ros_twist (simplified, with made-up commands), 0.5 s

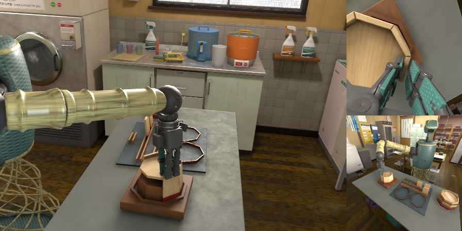R 663 -557 144, 4 -10 -99, 32 -94 11, 17. Camera 428 -1408 724, 25 88 -40, 97 -25 4

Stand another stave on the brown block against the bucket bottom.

twist: {linear: {x: 0.001, y: 0.017, z: 0.033}, angular: {x: 0.00, y: 0.00, z: 0.00}}
gripper: {position: 0.024}
